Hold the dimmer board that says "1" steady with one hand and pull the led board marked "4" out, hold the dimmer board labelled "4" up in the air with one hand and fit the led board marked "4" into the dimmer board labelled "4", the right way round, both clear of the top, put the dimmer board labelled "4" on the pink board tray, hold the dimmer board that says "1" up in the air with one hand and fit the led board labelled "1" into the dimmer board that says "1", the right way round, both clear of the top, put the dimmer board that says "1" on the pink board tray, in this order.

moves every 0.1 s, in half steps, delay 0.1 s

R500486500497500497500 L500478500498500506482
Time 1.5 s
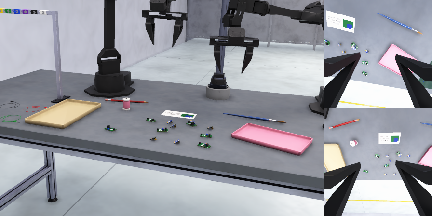C517 R499537557499600502597501477066 L556555532502600501597498476066

L494480501494504508500
L487486503490510512500
L476502504480522518500
L459520506470534524500
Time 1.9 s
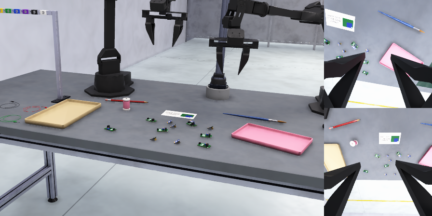C517 R499537558499600502597501477066 L555558531500600498596499473048

L439536505459548531500
L421554502453560536500
L410572499448570535500
L408582500448576535500
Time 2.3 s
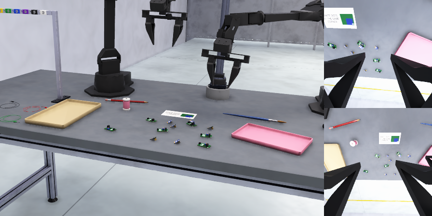C517 R499537558499600502597501477066 L544571531483596479584503446048

L412582501451574532500
L418582506456570529500
L431570508464558522500
L444550511473546517500
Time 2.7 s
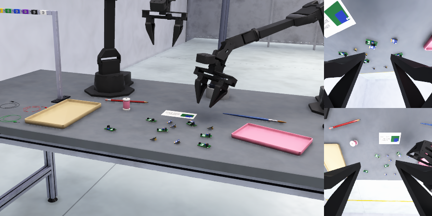C517 R499537558499600502597501477066 L532585531459585467558497419048

L463526511483532512500
L477506509
L487494507
L491488505496504505500
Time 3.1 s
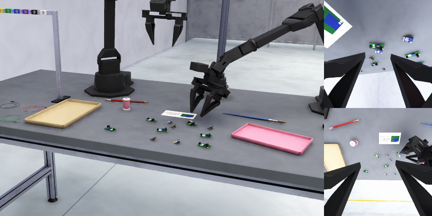C517 R499537558499600502597501477066 L528590532452582467548493413048

hold
hold
hold
hold
hold
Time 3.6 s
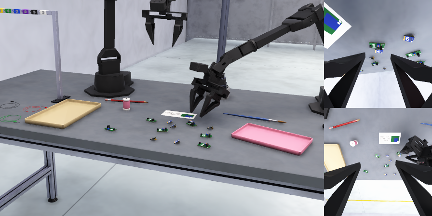C517 R499537558499600502597501477066 L528590532452581467547492412048

hold
L488486506499502504500
L481486505499502507500
L476496504
L473502504
L472508503498502506500
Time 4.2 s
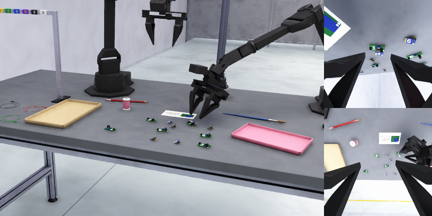C517 R499537558499600502597501477066 L527593532452581467547492412048

L473510501
L474508500
L477500497
L480492496
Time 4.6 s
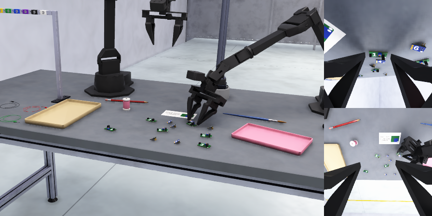C517 R499537558499600502597501477066 L526598531452582467546492412048

L481484495
L483486496498500509460
L485486496499500507460
L485486496499500507460
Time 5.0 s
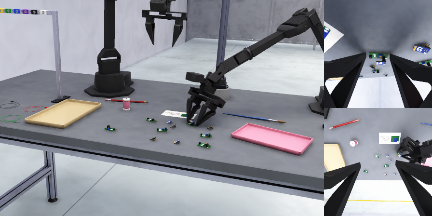C517 R499537558499600502597501477066 L525598531452581467547492412036

L486486501499500507464
hold
L489486501499500504500
hold
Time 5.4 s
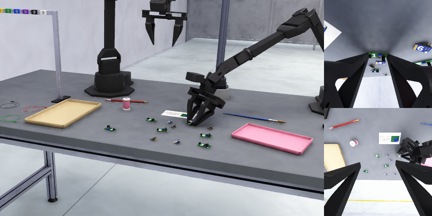C517 R499537558499600502597501477066 L525598530451580466547492412034

hold
R501502496503510490460 L484458500499500507500
R503522493515522481460 L483430499497502510500
R508548484531544466460 L490406500501504508500
R514570473546564453500 L500382500503508505500
R526578465561584441500 L512364510516520500500
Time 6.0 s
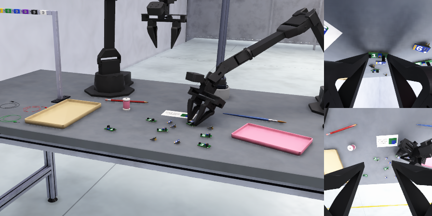C517 R500542557510599512594495465043 L525597531452582468545492411034

R537578458571596434500 L521360522528532497500
R552572452581602432500 L513364541539548503500
R563566445586604433500 L496368559545558511500
R569558440586598439500 L479390560542556518500
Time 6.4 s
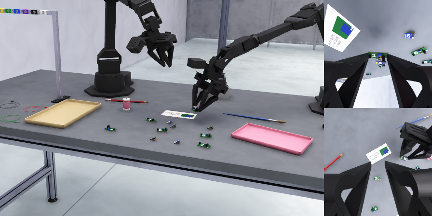C517 R506556551552579532560492421026 L530584536454588490526503403034

R569552437581590448500 L471416554533544519500
R560538443567572459500 L475438534520526516500
R545526454548552469500
R528510469529532480500 L487472503504504508500
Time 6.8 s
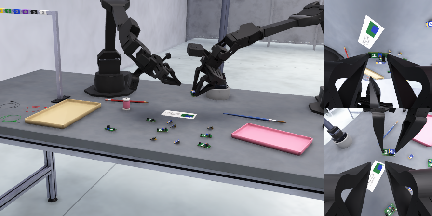C517 R515565543581551529523518404026 L527576544450585516503520402034

L489474494
hold
hold
hold
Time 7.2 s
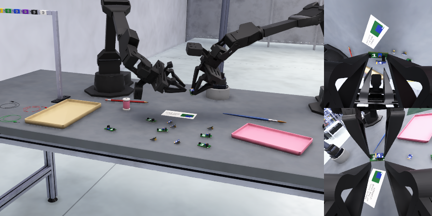C517 R519567540588541524512529405026 L527576545450584519501522402034

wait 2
R511488496498502496500
R523484498495500493500
R531486497495500493500
R535486498494500492500
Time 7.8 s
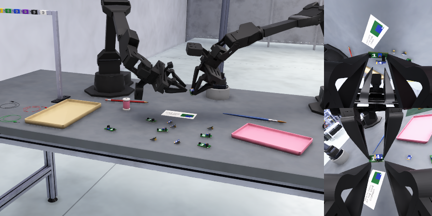C517 R520567540589540523512529405026 L527575545450584519501522402034

R535488498
R531488497495502493500
R525488497
R520488498497500495500
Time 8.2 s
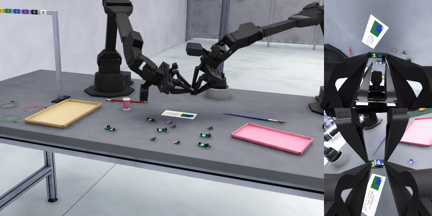C517 R524568540590538523512528405026 L527575545450584519501522402034

hold
R511488496
hold
R510486498497500497475
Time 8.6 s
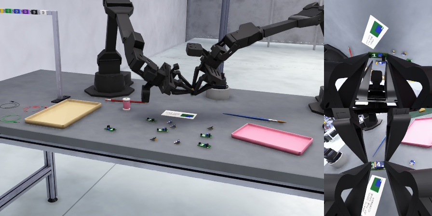C517 R525568540590537523512529405025 L527576545450584519501522403034

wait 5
R509474495495500496500 L493474499498500506500
R506466489494502495500 L495478506499502504500
R501460486494504495500 L497482510
R498454480492504494500 L499488514499504502500
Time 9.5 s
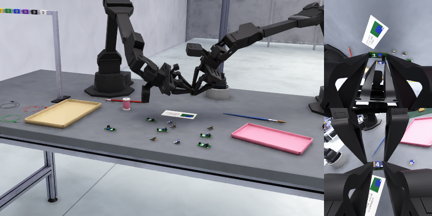C517 R525568540590538522511529405017 L527576545450584519501523403034

R495450475491506492500 L500492516500504500500
R490444471490508490500 L500498518
R487440466490510490500 L504504521500506497500
R482436462489512488500 L504508524501506496500
R482436462 L505508525
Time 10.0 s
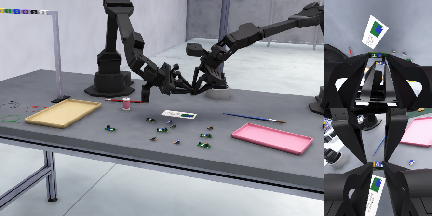C517 R525568540590537522511530405017 L527576545450584519501522403034

hold
hold
hold
hold
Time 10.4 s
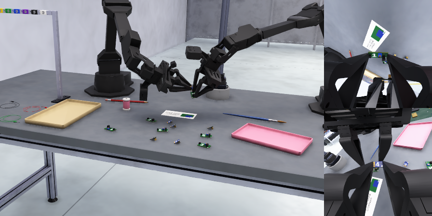C517 R522565536592535518508528404017 L528578548453586521499523403034

hold
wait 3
R492474488483502499500 L492490491495508506500
R475490483475502503500 L488494477490518512500
R446510469458502510500 L483510458482536519500
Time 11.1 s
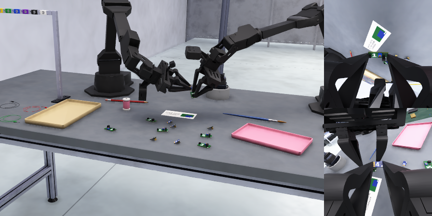C517 R522565536592536517508526404017 L528579548453586521497522403034

R412530456444502519500 L478522435474552525500
R383552441432500527500 L476538421468562530500
R367568433424496533500 L479548418464564532500
R362576432426492537500 L482550431469554529500
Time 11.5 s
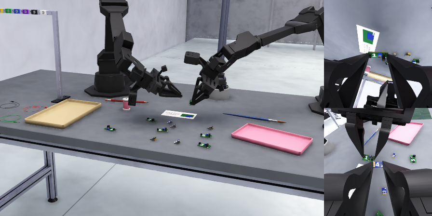C517 R510574529587548506508499400017 L526587541451584524465507407034

R367578435429488540500 L483548448477540525500
R388578448443488536500 L487540469486524517500
R415572459456488529500 L491530482494512511500
R447558473473492517500 L493516489
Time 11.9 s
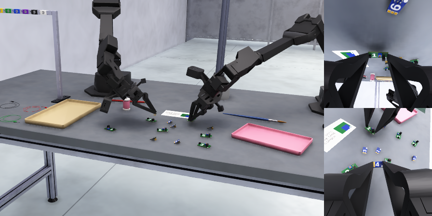C517 R490588520576564490518465408017 L526598533449582526445492417034

R471542482485498509500 L494504492
R486526489
R495512491
hold
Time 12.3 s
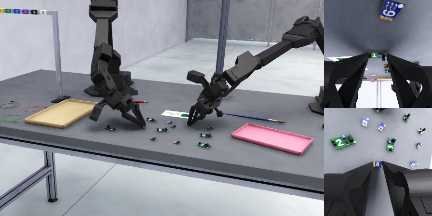C517 R486595518573568487523459412017 L525599533448581526444490418034

hold
R495504496497500500511 L499502494497500500511
hold
hold
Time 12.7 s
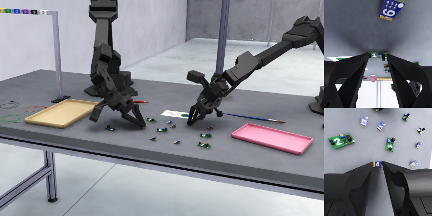C517 R486595517573567486522457412022 L525599533447581526444490417040

hold
R495504503 L502498501
R499486502499498502500 L500476500499502502500
R497464500 L500450497501500506500
R489450501500504503500 L504430495506494505500
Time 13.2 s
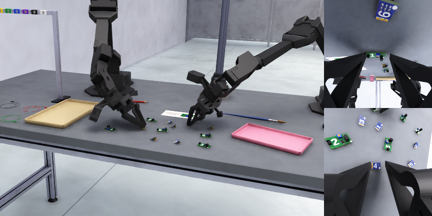C517 R486594516573566485521457412027 L525599532447581525445490417044

R477438500503510503500 L508412494515484504500
R458432489512528504500 L509394489531466500500
R435438485525548507505 L509390486549448496500
R414450479538572510500 L506392487568432489500
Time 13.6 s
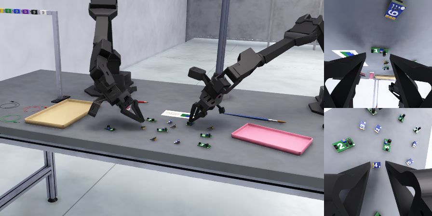C517 R483590517571569486515465407028 L527594533447580530453502412045

R405460474545588511500 L502394488584420483500
R403470473544592510500 L501410493595416475500
R409476475538588507500 L497418495599416470500
R427478479526570506500 L499422494603420465500
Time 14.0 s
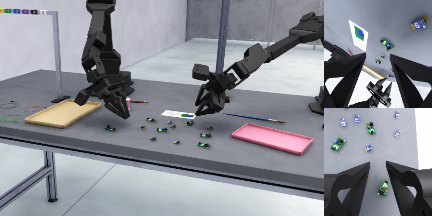C517 R469588514558578477471493405033 L529586533444572542499549413045

R447478483515552504500 L499426494606424462500
R467476486505530504500 L501430496608430459500
L503434497609434455500
L507440498613440450500
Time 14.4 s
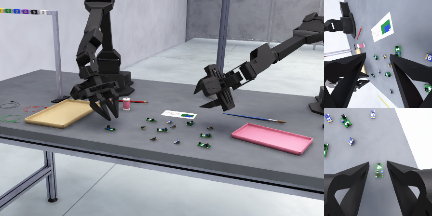C517 R462589513548583472446504416033 L530579533439557555545582464045

L510446498614446446500
L513452497615452444500
L511452496616458443500
R495470491 L511452496617464438500
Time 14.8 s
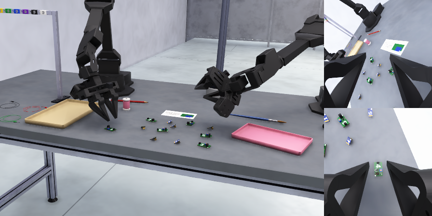C517 R461589513548583472445504416033 L531574534436541565569568524045

L509454495619470437500
L509456495620478435500
R495470491493502499500 L511458493619484437500
L511462493612490439500
